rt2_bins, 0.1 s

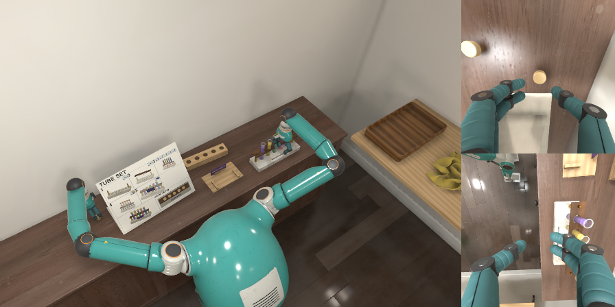R 302 -495 1038, 1 0 -100, 100 0 1, 38, tips 0 -28 145, 12 27 146, -12 27 147. L 588 412 879, 0 -8 -100, 100 1 0, 41, tips 0 30 145, 12 -28 146, -12 -28 146. Base. Camera -480 374 2382, 52 -37 -77, -56 -83 2

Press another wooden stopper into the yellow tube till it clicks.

0 128 128 128 128 128 128 179 128 128 128 128 128 128 128 128 128 129 128 126 128 128 128 172 128 128 128 128 128 128 128 128 128 128 128 128
